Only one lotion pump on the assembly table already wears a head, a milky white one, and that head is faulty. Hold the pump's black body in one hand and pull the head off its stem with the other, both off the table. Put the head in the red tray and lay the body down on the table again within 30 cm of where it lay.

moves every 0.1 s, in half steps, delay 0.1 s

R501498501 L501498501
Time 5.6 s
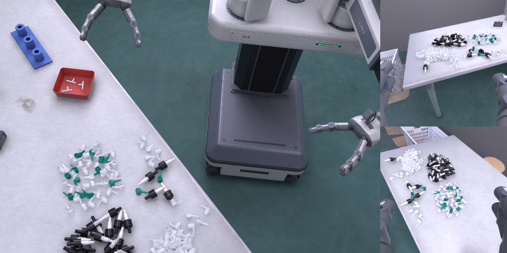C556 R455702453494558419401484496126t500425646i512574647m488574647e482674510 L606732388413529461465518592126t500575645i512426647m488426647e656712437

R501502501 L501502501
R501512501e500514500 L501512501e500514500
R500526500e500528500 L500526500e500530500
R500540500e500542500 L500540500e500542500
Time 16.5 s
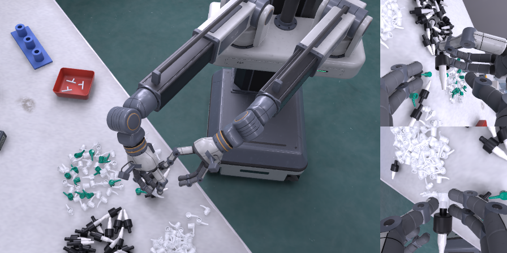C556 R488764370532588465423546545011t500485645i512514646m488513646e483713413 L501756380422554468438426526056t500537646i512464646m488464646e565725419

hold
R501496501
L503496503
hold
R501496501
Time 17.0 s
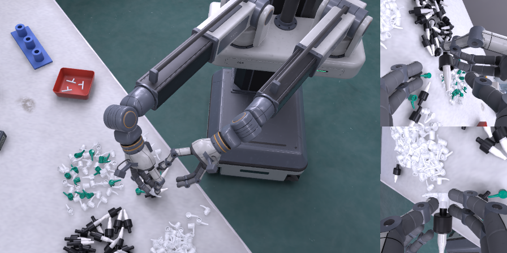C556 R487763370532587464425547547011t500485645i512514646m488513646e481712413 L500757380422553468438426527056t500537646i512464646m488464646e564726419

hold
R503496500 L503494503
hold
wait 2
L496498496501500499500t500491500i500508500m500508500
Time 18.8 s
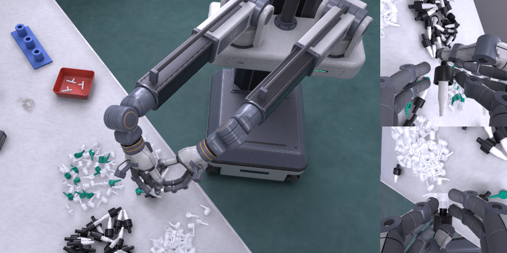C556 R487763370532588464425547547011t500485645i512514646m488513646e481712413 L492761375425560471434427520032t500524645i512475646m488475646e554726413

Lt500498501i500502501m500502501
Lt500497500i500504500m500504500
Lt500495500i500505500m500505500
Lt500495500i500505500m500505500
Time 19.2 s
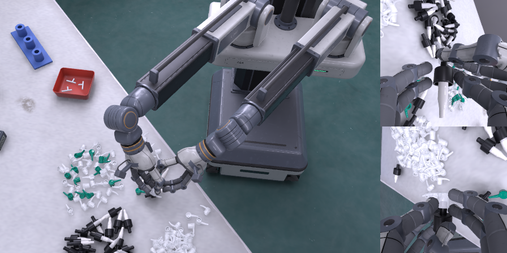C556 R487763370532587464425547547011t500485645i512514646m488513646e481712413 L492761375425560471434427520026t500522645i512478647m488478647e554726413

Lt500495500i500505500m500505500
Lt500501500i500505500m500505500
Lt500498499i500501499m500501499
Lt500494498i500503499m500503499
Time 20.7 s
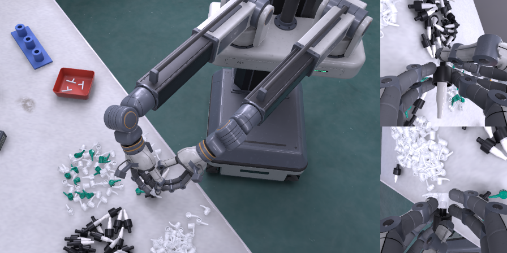C556 R487763370532588464425547547013t500484645i512515647m488513647e481712413 L492761375425560471434427520017t500517645i512483646m488483646e554726412

Rt500493500i500508500m500509500 Lm500528487
Rt500493500m500508500
hold
hold
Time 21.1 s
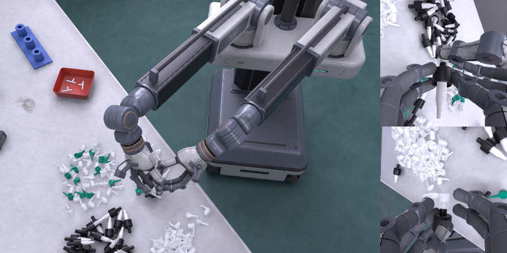C556 R487763370532587464425547547027t500478645i512522647m488521647e481712413 L492761375425560471434427520016t500516645i512483646m488483646e554726413

hold
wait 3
R502494504
R499492504
R498486506
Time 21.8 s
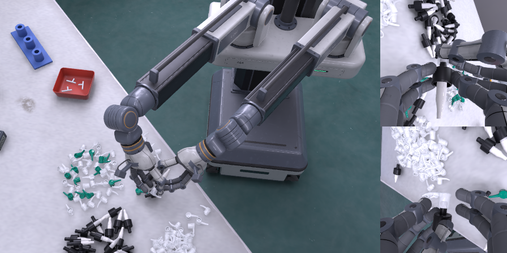C556 R487763370532588464425547547031t500475645i512524647m488524647e481712413 L492761375425560471434427520016t500516645i512483646m488483646e554726412

R493482507496496496500 L503496503492504501500
R488478511488490492500 L505498507478512504500
R485480511481482488500 L504500511464518508500
R487486512475476489500 L505500512457522510500
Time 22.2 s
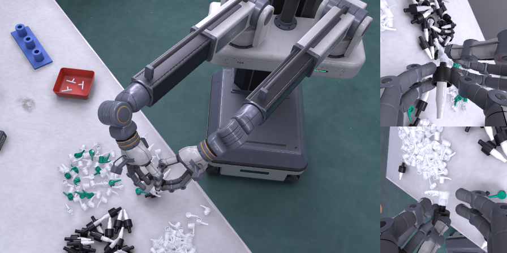C556 R484759372539583460425554538031t500475645i512524647m488524647e476711417 L492761376421553469438430535016t500516645i512483646m488483646e557730415

R491492513474472490500 L507498514451524510500
R492492515473470492500 L508500512450526512500
R494490516474470496500 L506500511450526512500
R493490517475468502500 L506502511451526510500
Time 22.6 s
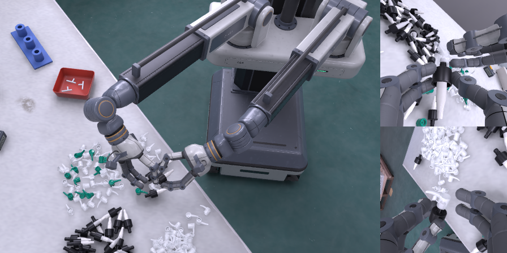C556 R483758374551573455423563514031t500475645i512524647m488524647e469715420 L493761378413538468451441564016t500516645i512483646m488483646e561737418

R494488519476468506500 L508500512448526510500
R496486523476468509500 L509500514448526510500
R499484526479468511500 L508500515448526510500
R497484524481468515500 L505498512450526512500
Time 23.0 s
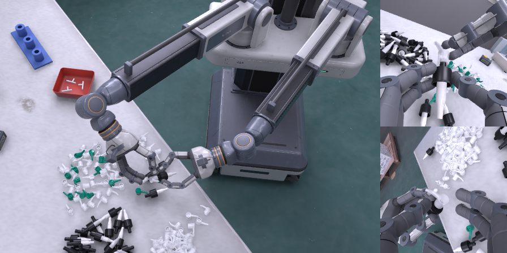C556 R482756378559568456421559484031t500475645i512524647m488524647e463717423 L494762381406520474469467589016t500516644i512483646m488483646e566746417

R494484524483470519500 L503500508450528512500
R493482526483472522500 L502498507448528510500
R495480530485472526500 L502498507448526510500
R498482533488474529500 L503498505451526510500
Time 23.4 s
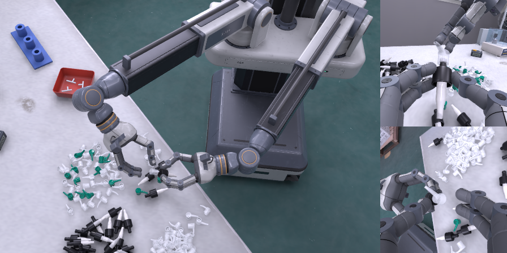C556 R480753383558571460419544460031t500475645i512524647m488524647e462713426 L494762383401505488488500599016t500516644i512483646m488483646e569754412

R499484531492478527500 L503498505455524508500
R502484525494484522500 L502498504465518506500
R501488517497490516500 L502498504478512504500
hold
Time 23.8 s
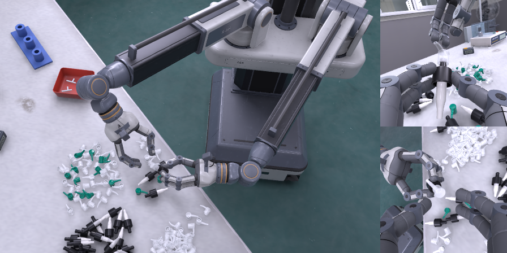C556 R480751389551578463420527446031t500475645i512524647m488524647e465707430 L494762384400498503502528596016t500516644i512483646m488483646e569759404

hold
hold
L500496503499500501500
R501498501499500499500
R506504500497494497500
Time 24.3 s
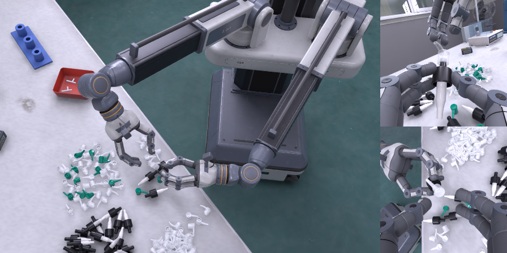C556 R479750389550579463420525445031t500475645i512524647m488524647e466706430 L494762384400498504503531595016t500516644i512483646m488483646e569760403

R511510496493488496500
R521518492491480495500
R526522491490478494500
R526520491493486496500
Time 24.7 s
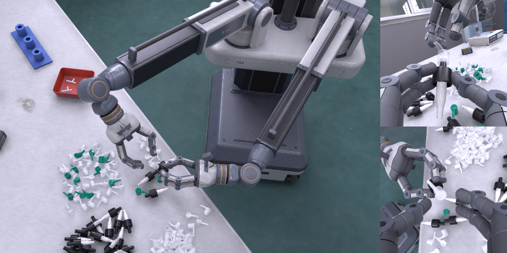C556 R482754388556575465427525436031t500475645i512524647m488524647e465712427 L494762384400498504503531595016t500516644i512483646m488483646e569760403

R521512494t500503500i500497500m500497500
R515506498t500507498i500494498m500494498
R510504501t500503500i500497500m500497500
Rt500507498i500494499m500494499
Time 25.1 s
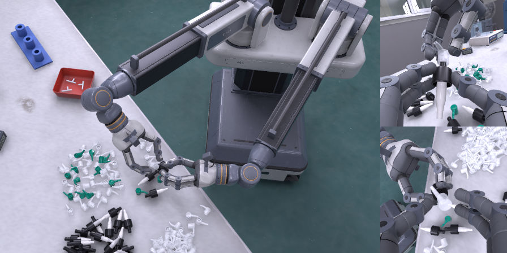C556 R486757387558574466430524433026t500478645i512521646m488521646e467714427 L494762384400498504503531595016t500516644i512483646m488483646e569760403

Rt500498501i500501501m500501501
Rt500502501i500498501m500497501
Rt500502501i500496500m500496500
R503496500t500504500i500495500m500495500
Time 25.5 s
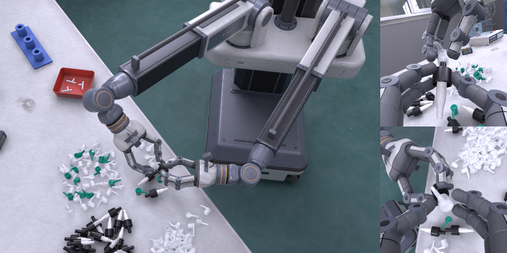C556 R486757387558574466430524433021t500480645i512519647m488519647e467714427 L494762384400498504503531595016t500516644i512483646m488483646e569760403

Rt500505500i500495500m500495500
Rt500504500i500495500m500495500
Rt500504500i500495500m500495500
Rt500499500i500495500m500500499
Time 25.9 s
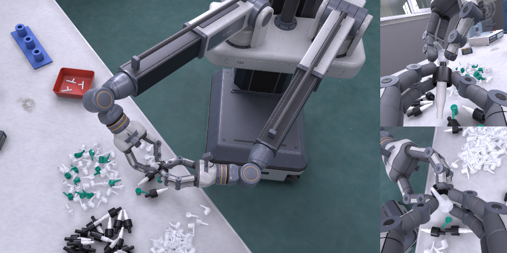C556 R486757387558574466430524433011t500485645i512513647m488514647e468714427 L494762384400498504503531595016t500516644i512483646m488483646e569760403

Rt500501500i500499500m500498499
Rt500514494i500490496m500488495 L501496501
Rt500527485i500481490m500478490
Rt500526485i500481490
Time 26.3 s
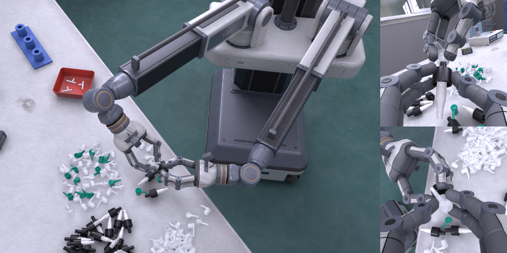C556 R486757387558574466430524433007t500487645i512510646m488512646e468714427 L494762384400498504503531595016t500516644i512483646m488483646e569760403

Rt500525486m500479490
Ri500485493m500478490
Rt500523488
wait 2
R497494503
R496492504
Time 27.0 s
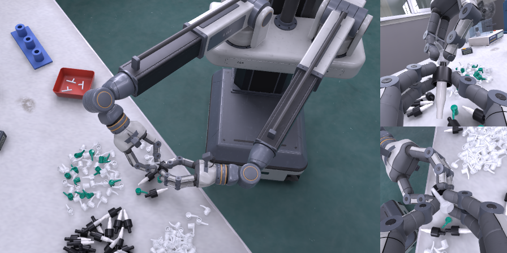C556 R487757387558574466430524433004t500488644i512507645m488512647e468715426 L494762384400498504503531595016t500516644i512483646m488483646e569759403

R492488506t500525486i500484492m500477489
R486486507t500528483i500482490m500474486
R482482508t500531480i500479488m500472484 Lt500467481i500528487m500529486
R479480508t500533479i500478488m500471484
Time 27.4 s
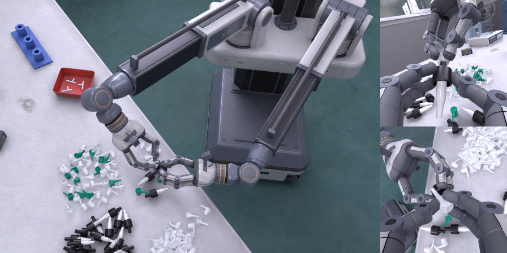C556 R485757387558574466430524433004t500488644i512507645m488511647e467714427 L493761385400497505504531595016t500516645i512483646m488483646e568759403

R478478510t500532479i500480489m500470483
R483482507t500527484i500485492m500474486
R482480508t500523488i500488495m500477489
R479478508
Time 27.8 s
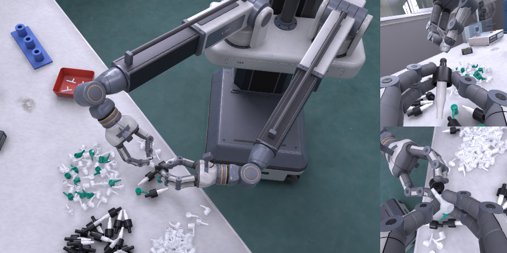C556 R481753388558574465430524433002t500489644i512505645m488512646e463711428 L494762384400498504503531595016t500516645i512483646m488483646e569760403

R482480508i500488494
R486486507
R493490505
hold
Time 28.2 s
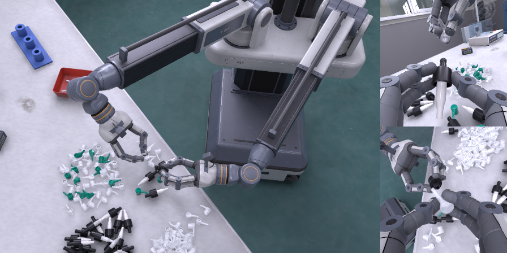C556 R477750390558574466430524433003t500489644i512506645m488512647e459708429 L494762384400498504503531595016t500516645i512483646m488483646e569760403

hold
hold
R494490513
R482486529
R459488549500502506500 L507500501501498499500
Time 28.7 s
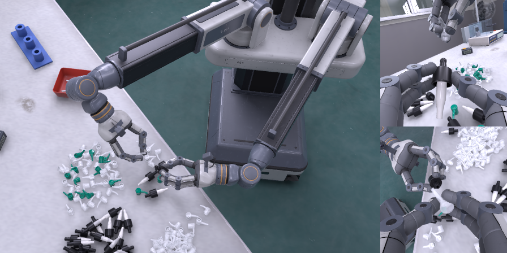C556 R476749390558574466430524433003t500489644i512506645m488512647e458708429 L494762384400498504503531595016t500516645i512483646m488483646e569759403

R439496566502504513500 L510502501502496494500
R430504582503506518500 L513504501502494491500
R432512592503508524500 L514504499502492491500
R435516595502510525500 L517508499503490487500
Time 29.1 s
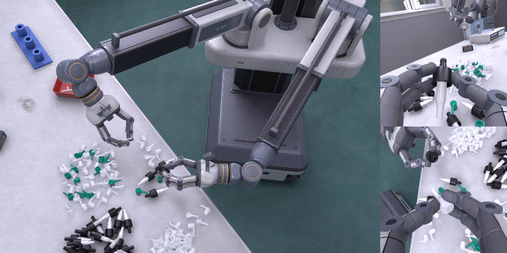C556 R464749403551578465426519435003t500489644i512506645m488512647e452705441 L496763384400501502502530595016t500516645i512483646m488483646e571759404

R439518596503510524500t500525486m500475487 L520510499507488483500
R441518597504508525500t500523487i500489494m500476488 L520512499507484480500
R439518596504508525500t500525486i500488494m500475487 L521514497507484477500
R438518597504510525500 L520516499507484477500
